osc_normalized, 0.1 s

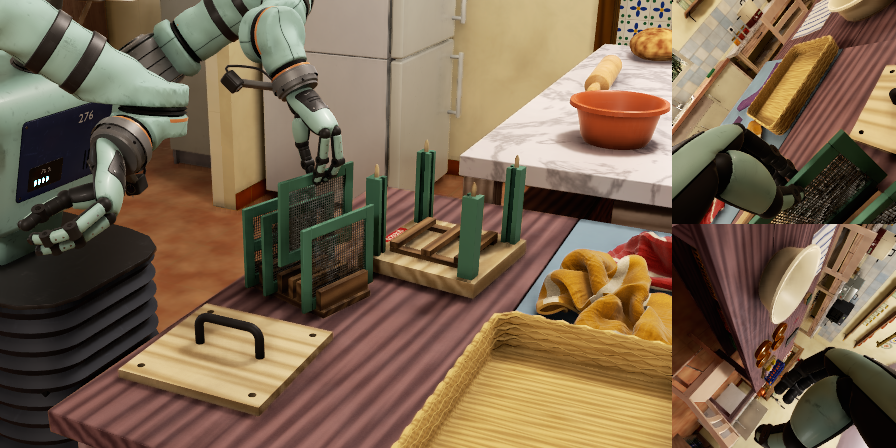R 474 -376 240, -49 -80 -34, 87 -48 -12, 33, tips 12 16 104, 18 62 105, 3 62 105. L 545 56 183, 0 0 -100, -96 27 0, 1, tips 13 -31 104, 18 -44 106, 3 -45 105. Base. Camera 1099 -942 564, -43 82 -37, 89 47 0

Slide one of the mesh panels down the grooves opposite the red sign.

[0.000, 0.000, 0.000, 0.000, 0.000, 0.000, 0.19, 0.000, 0.000, 0.000, 0.000, 0.000, 0.000, 0.000, 0.000, 0.000, 0.000, 0.001, 0.136, 0.000, 0.000, 0.000, 0.99, 0.000, 0.000, 0.000, 0.000, 0.000, 0.000, 0.000, 0.000, 0.000, 0.000, 0.000, 0.000]
